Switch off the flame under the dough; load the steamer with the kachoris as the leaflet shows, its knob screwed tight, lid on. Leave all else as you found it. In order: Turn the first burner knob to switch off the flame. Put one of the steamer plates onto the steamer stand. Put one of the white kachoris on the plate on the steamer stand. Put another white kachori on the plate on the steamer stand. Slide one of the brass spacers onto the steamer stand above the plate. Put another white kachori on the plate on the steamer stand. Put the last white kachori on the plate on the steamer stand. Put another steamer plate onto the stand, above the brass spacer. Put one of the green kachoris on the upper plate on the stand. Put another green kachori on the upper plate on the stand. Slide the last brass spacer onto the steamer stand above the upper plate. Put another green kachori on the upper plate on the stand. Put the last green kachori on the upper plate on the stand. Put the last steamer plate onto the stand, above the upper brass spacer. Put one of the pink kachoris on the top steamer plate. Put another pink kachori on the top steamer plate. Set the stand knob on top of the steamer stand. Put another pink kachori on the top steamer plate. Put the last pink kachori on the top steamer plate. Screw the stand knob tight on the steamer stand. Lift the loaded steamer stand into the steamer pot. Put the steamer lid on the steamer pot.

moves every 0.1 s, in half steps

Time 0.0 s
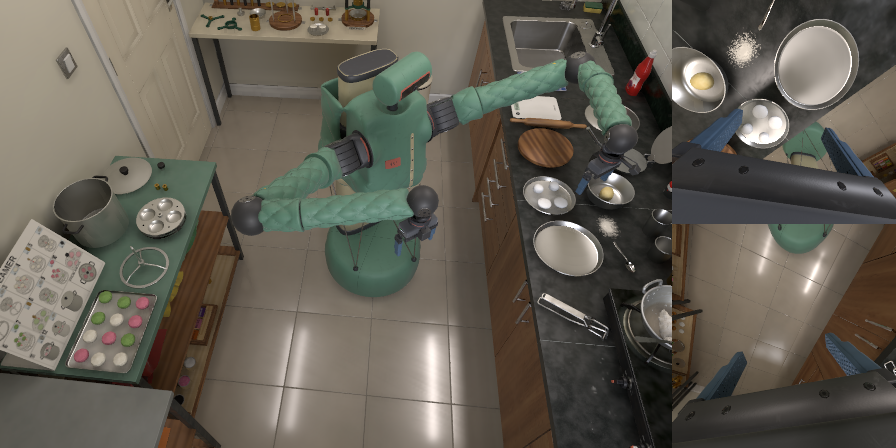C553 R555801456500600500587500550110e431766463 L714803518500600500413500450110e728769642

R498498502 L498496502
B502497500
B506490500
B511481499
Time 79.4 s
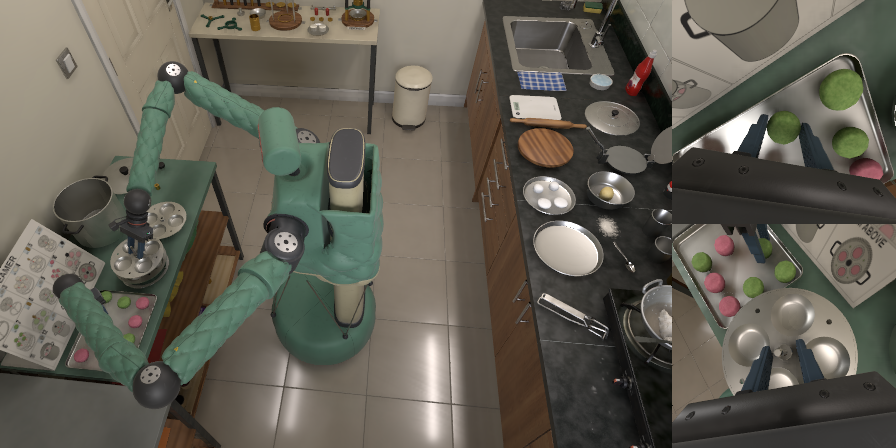C553 R309850482476587456412500548034e345759623 L284870429500600500576500565044e380798348

hold
L502496500500500500497
L502496500500500500496
hold
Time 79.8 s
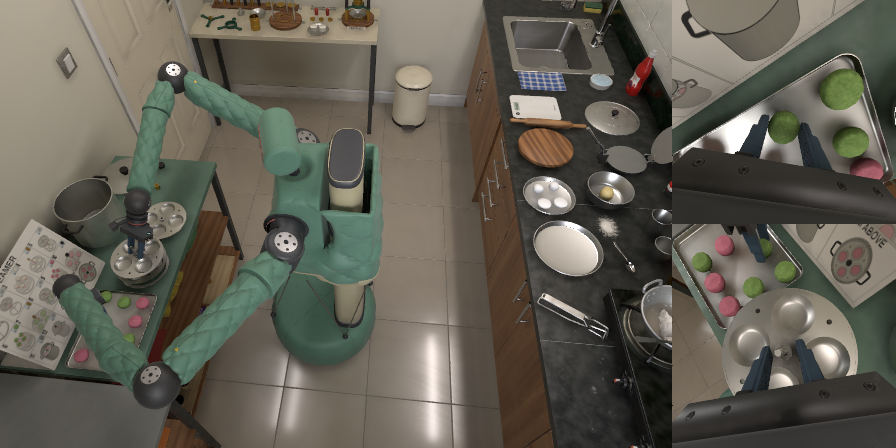C553 R309850482476587456412500548034e345759623 L284870429500600500576500565041e380798348

hold
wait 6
R513460522 L504452501
R521428546e529478547 L504406501e499472506
R516434574e535484569 L509386508e499464508
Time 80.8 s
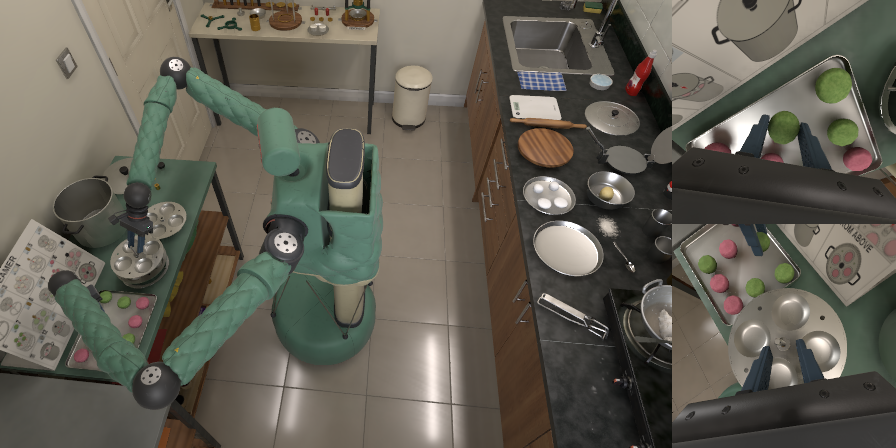C553 R311843486476587456412500548034e349755629 L283860428500600500576500565040e382795348

R506468590500502500500e532508578 L516396517500498500500e494472509
R492494600e529524584 L534430540500494500500e494480511
R485510603500502500500e529532582 L555464564500490500500
R486516601500504500500 L567486574498488500500
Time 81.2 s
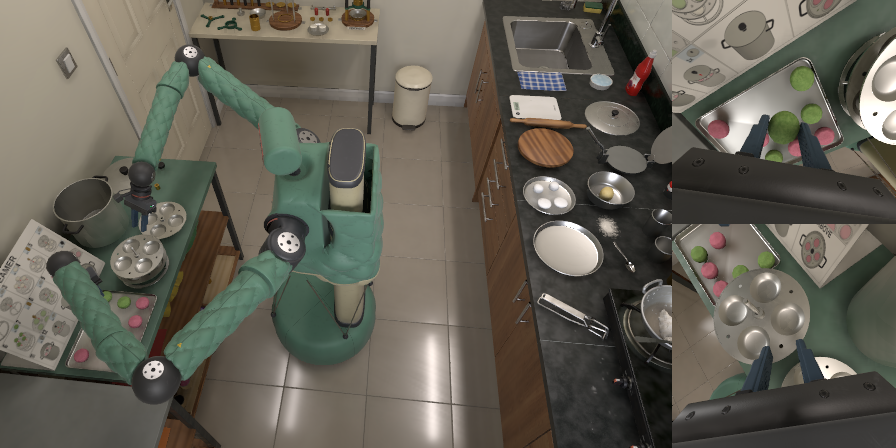C553 R310840507475586456413500549034e357757648 L291845436499600500574500568040e382790349

R487514603500504500500 L574494579500488500500
R488512601500504500500e536536575 L574498581500488498500
R487514605502504500500e541534573 L576498581500488498500
R487514605e543538572 L574496581500488500500
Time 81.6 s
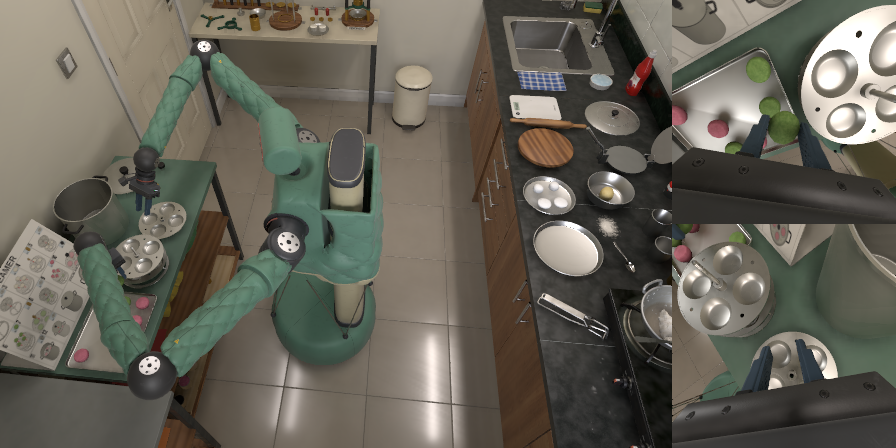C553 R307843529474586457414500552034e367764666 L306845453500600499567501574040e380787351

R487514603500504500500e545542570 L574498581500488500500
R485514603e548540567 L572498583502488498500
R486514601500504500500e547540560 L567496584502488498500e459474538
R488514601e547540558 L554496590500488500500e447468552
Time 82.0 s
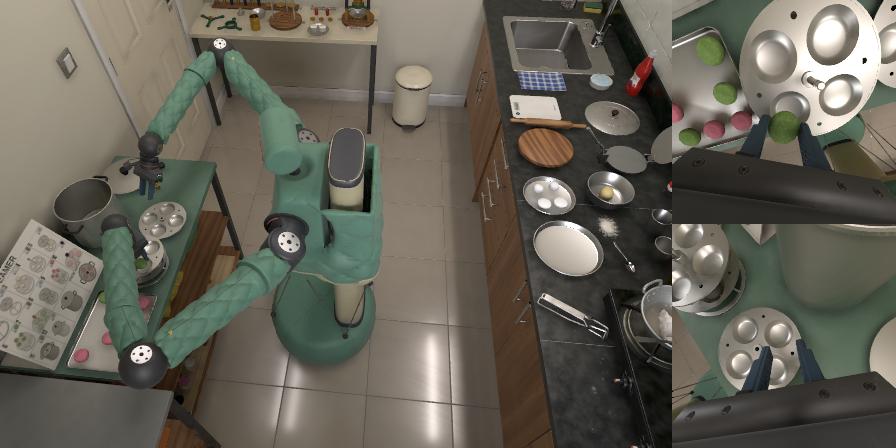C553 R303847551473586457416500554034e379772682 L321845471500600500560500580040e374782357

R488514601502504500500e550540555 L535498595500488500500e433468564
R485514603e551540551 L504502588500490500500e430474572
R486516599500504500500e549538546 L476506573500490500500e435484566
R488524587e541538537 L475510543e454496543
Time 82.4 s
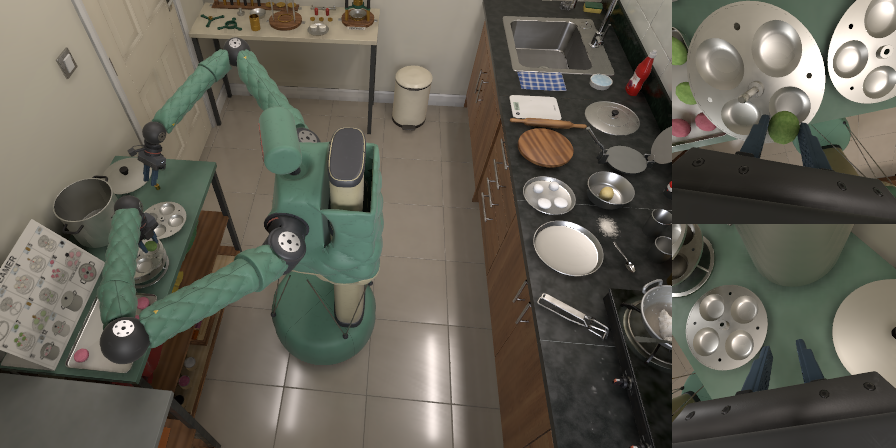C553 R300851573472586458417500556034e392780694 L323845490500600499553501585040e360776370

R493532568500502500500e526534527 L490514515
R498536538 L500510498502500500500
R500532512
R500524500
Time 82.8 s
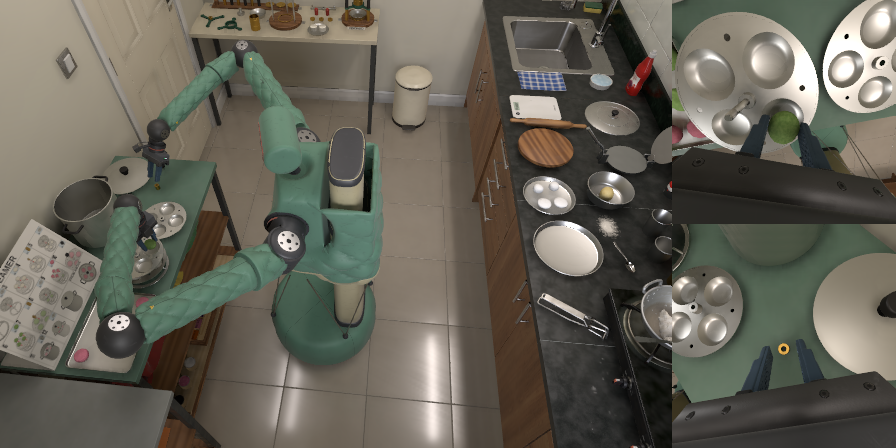C553 R299859583472586458418500557034e397785699 L321848492500600500552500585040e358776372

R500514498
hold
hold
hold
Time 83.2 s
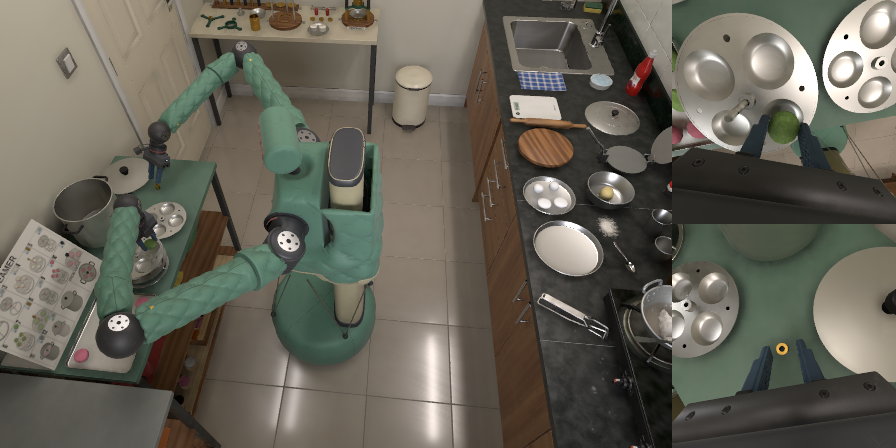C553 R298861583472586458418500557034e396786699 L321848492500600500552500585040e358776372

hold
hold
R501498496 L501498496
L501498494
hold
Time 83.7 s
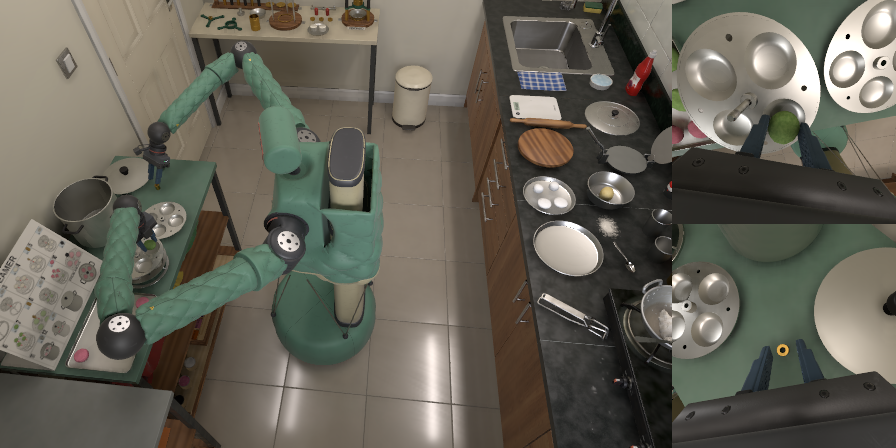C553 R298861583472586458418500557034e396786698 L321848491500600500552500585040e359777372

L502498498
hold
L502498500
L502506500
L500516498
L498514498
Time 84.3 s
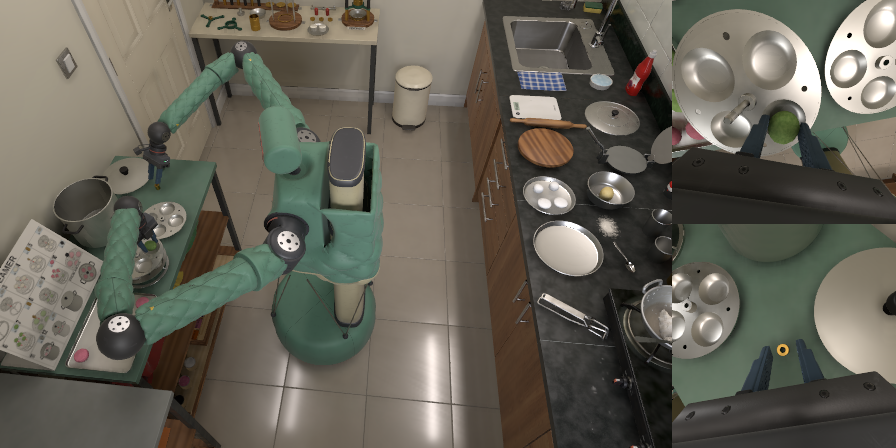C553 R298861583472586458418500557034e396786698 L321850491500600500552500585040e358778372

L500508498500500500517
L502502500
L502500500
hold
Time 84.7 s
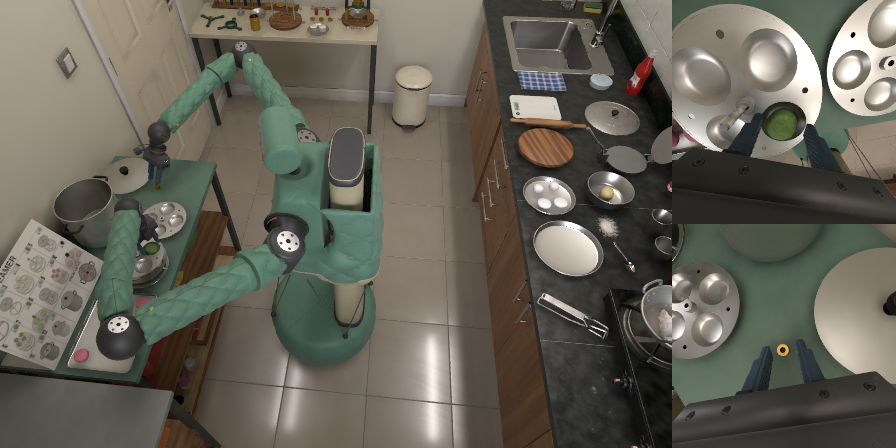C553 R298861583472586458418500557034e396786698 L321851491500600500552500585057e358778372

hold
hold
L519470485500502500500
L531448469500506500500
L526458439500512500500e551502449
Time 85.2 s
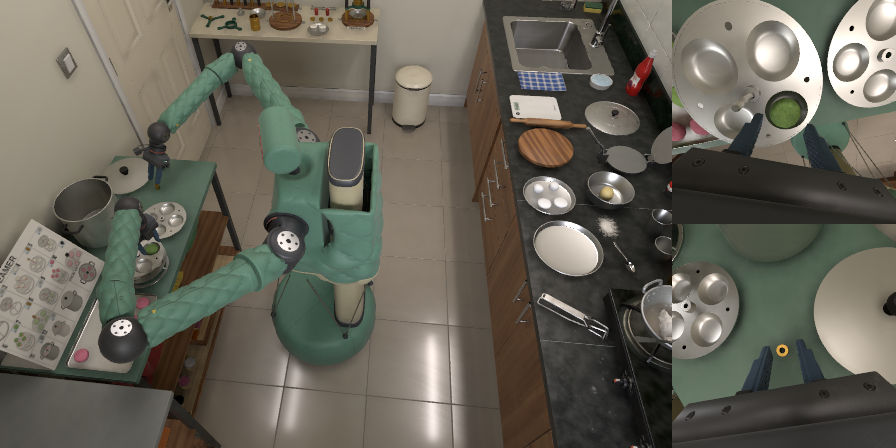C553 R298861583472586458418500557034e396786698 L323848489500600500553500585057e362777368

L510484414500516500500
L481498406500516500500
L458500410500516500500
L447498414500516500500e536530465
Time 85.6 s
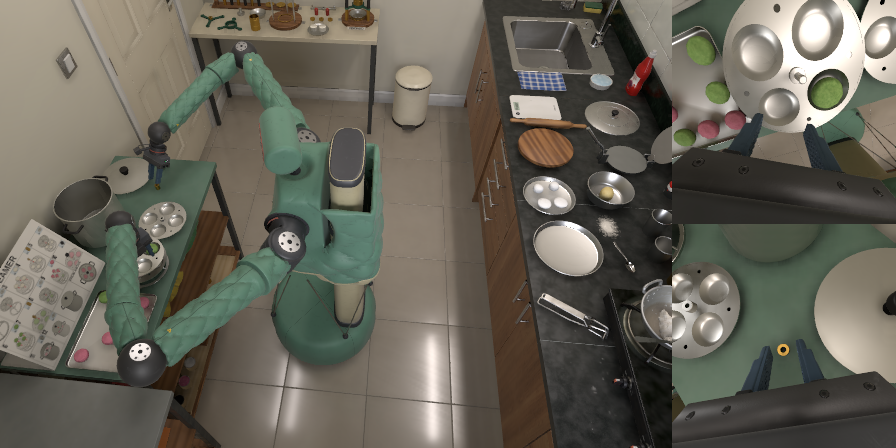C553 R298861583472586458418500557034e396786698 L321844469500600500564500577057e375784355

L444498418500516500500e531522473
R504496501 L444496420498516500500e524516480
L444498420498516500500
L448512431500514502500
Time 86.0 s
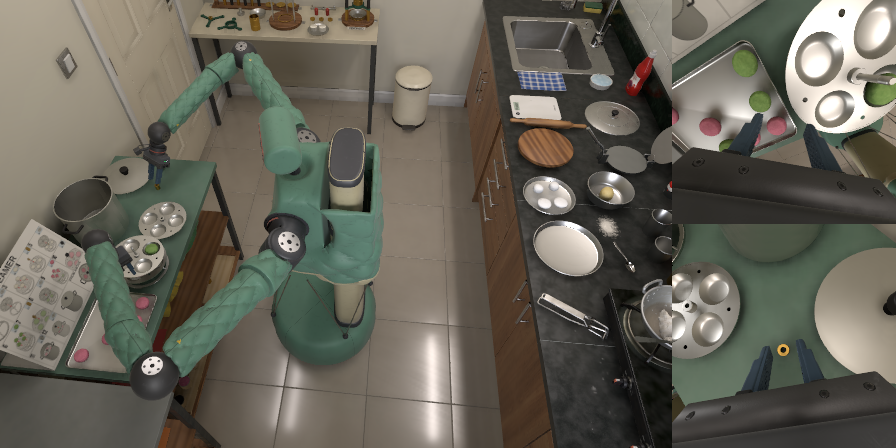C553 R298861583472586458418500557034e396786698 L308844451500600500573500569057e382788349

L460530445500510502500
L477548466
L494554489500502500500e489514504
L500554500
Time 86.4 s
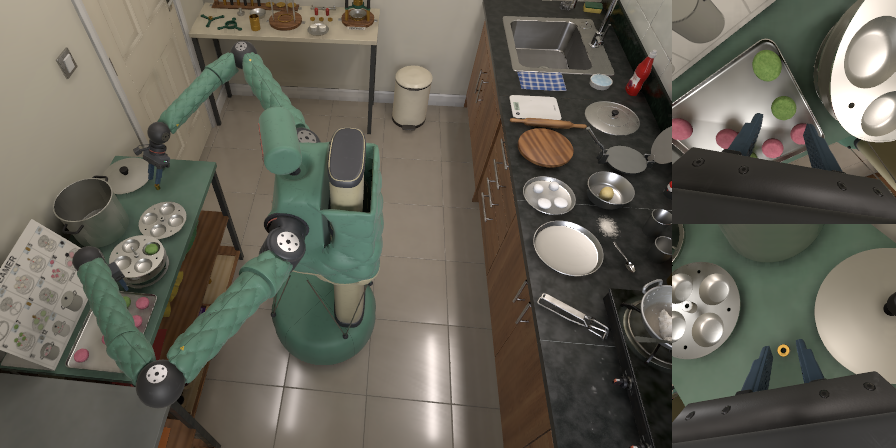C553 R298861582472586459418500557034e396786698 L302853443500600500576500565057e384793347

L502548502
L502534502
L502522500
hold
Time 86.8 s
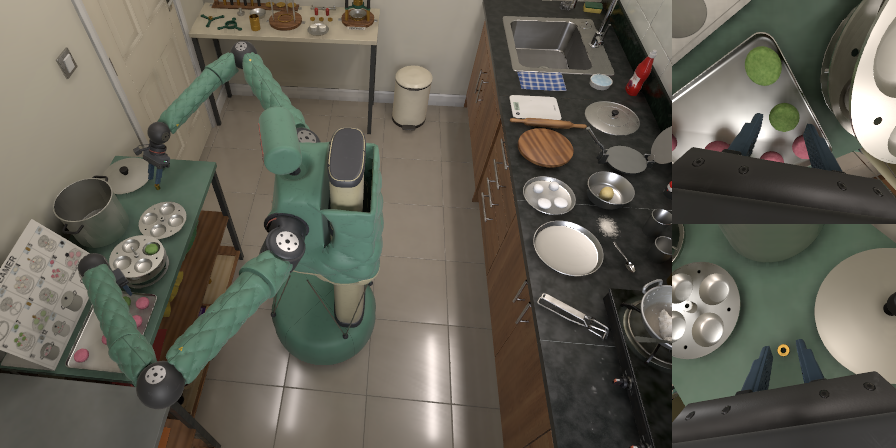C553 R298861583472586459418500557034e396786698 L302862443500600500576499565057e384796347

hold
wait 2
L502498502
L501496504
L501496504
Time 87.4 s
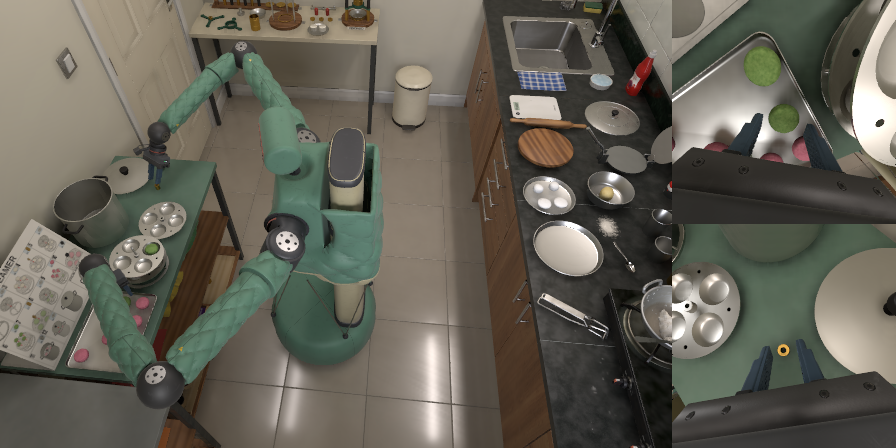C553 R298861583472586459418500557034e396786698 L302863444500600500576500565057e383796347

hold
hold
L502512500498500500497
L502526500498500500496
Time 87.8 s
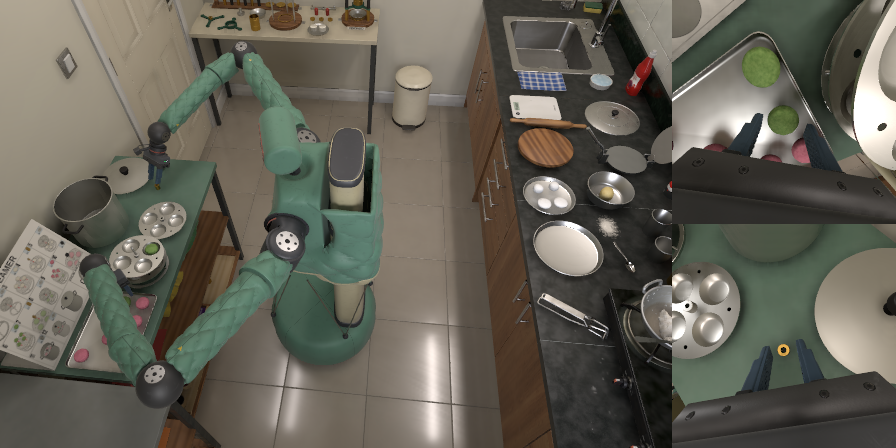C553 R298861583472586459418500557034e396786698 L302864444500600500576500565057e383796347

L502528502
L502518500500500502497
L502508500
L502504500502500500497
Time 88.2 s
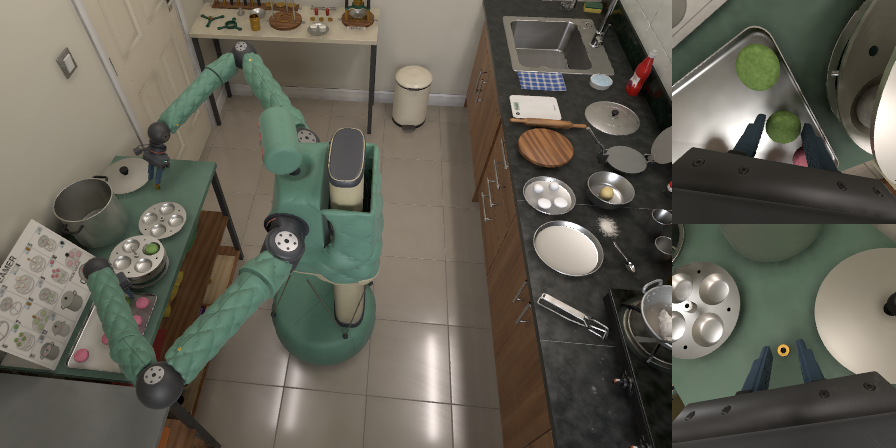C553 R298861583472586459418500557034e396786698 L302869444500600500576500565047e382798347

hold
L502498500500500500497
hold
hold
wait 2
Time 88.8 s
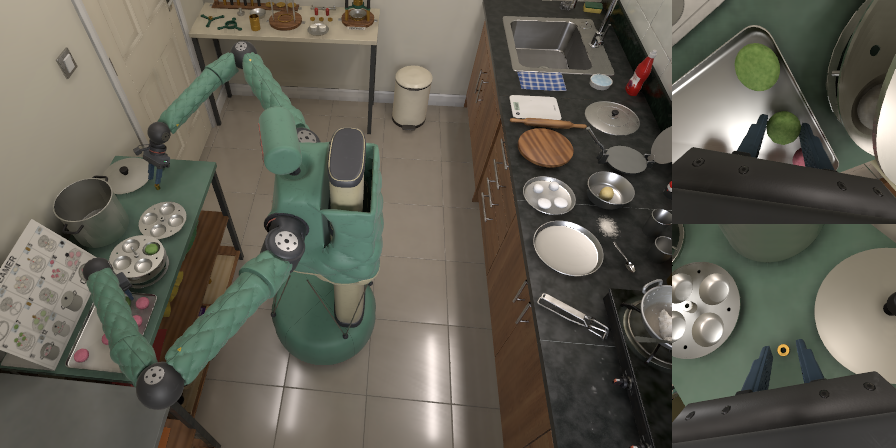C553 R298861583472586459418500557034e396786698 L302870444500600500576500565045e382798347

L502496502500500500497
L502496502500500500496
hold
hold
hold
